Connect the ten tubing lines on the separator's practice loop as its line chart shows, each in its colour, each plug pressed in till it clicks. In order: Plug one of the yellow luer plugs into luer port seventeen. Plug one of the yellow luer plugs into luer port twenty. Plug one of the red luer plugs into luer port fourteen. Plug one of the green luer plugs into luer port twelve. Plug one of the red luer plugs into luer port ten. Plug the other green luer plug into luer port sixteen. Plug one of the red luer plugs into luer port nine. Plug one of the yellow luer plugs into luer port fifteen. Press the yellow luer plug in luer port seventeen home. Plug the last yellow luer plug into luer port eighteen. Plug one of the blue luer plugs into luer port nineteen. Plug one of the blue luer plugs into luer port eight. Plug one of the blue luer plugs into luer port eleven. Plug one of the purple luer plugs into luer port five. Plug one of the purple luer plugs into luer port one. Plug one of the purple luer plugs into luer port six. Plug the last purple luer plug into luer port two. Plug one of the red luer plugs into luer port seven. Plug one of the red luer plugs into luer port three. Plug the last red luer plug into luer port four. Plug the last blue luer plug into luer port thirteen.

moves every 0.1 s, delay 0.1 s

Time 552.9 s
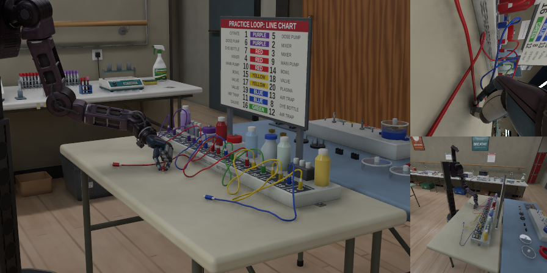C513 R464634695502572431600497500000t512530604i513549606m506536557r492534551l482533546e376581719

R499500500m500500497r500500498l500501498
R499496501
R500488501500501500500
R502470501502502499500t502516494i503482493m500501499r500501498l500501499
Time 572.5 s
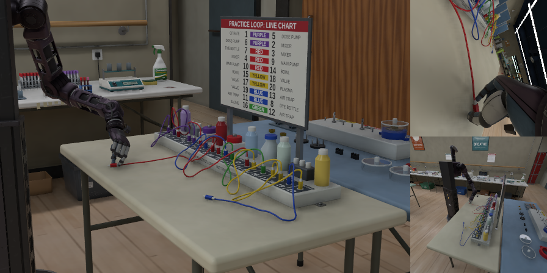C513 R423633707473590466567493426014t513521604i513557605m505536562r492534555l482532550e360573764

hold
hold
hold
hold
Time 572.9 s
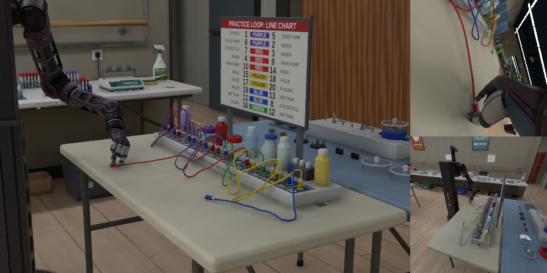C513 R423633707473590466567493426014t513521604i513557605m505536562r492534555l482532550e360573764

hold
hold
hold
hold
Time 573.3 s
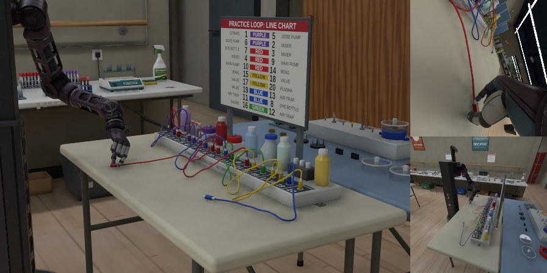C513 R423633707473590466567493426014t513521604i513557605m505536562r492534555l482532550e360573764

hold
hold
hold
hold
